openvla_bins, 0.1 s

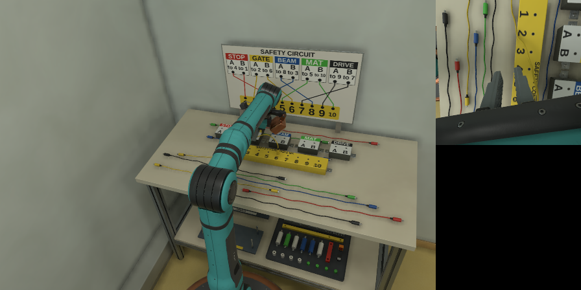R 159 -39 1507, -19 71 68, 11 -67 73, 20. Base. Camera 1150, -14 -74 -66

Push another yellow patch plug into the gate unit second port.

117 127 131 128 115 103 45 128 128 128
